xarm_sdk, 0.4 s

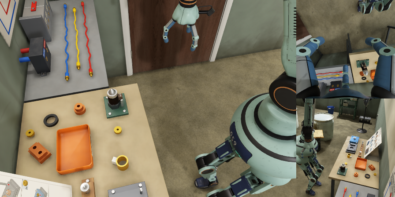R 188 -379 221, 0 0 -100, 64 77 0, 112, tips 0 -66 147, 54 31 147, -54 31 147. Base. Camera 483 319 794, -13 -60 -79, -98 22 0
arm.set_servo_cartesian([188.4, -378.6, 220.5, -179.8, -0.1, 140.1])
arm.set_gripper_position(667)
arm.move_thumb(0.0, -66.0, 146.8)
arm.move_index(54.2, 31.3, 146.8)
arm.move_middle(-54.2, 31.4, 146.8)
base.move(0.0, 0.0, 0.0)

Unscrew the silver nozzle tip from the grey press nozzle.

arm.set_servo_cartesian([253.2, -355.3, 209.9, -179.8, 0.0, 89.9])
arm.set_gripper_position(489)
arm.move_thumb(0.0, -54.3, 146.7)
arm.move_index(38.3, 21.8, 146.7)
arm.move_middle(-38.3, 21.8, 146.7)
base.move(-0.1, 0.0, 0.0)
